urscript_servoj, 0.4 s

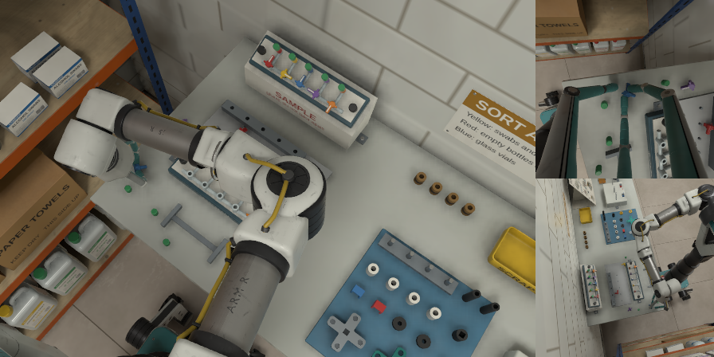R joints 79 -2 -101 93 -118 74 -38, 397 231 18, 26 16 -95, 74 -67 9, 18, tips 0 -21 199, 11 6 200, -11 6 200. Torso joints 490. Base. Camera 191 -249 1006, 32 20 -92, 54 -84 0
servoj([1.3812, -0.0436, -1.7619, 1.6209, -2.0665, 1.2831, -0.6558])
rq_move(229)
set_thumb([0.000, -0.021, 0.199])
set_index([0.011, 0.006, 0.200])
set_middle([-0.011, 0.006, 0.200])
set_torso([0.490])
set_base([0.000, 0.000, 0.0000])

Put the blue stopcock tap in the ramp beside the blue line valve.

servoj([1.4093, 0.0378, -1.7109, 1.7301, -2.0695, 1.2969, -0.5362])
rq_move(251)
set_index([0.002, 0.006, 0.197])
set_middle([-0.003, 0.005, 0.197])
set_base([0.000, 0.000, 0.0001])
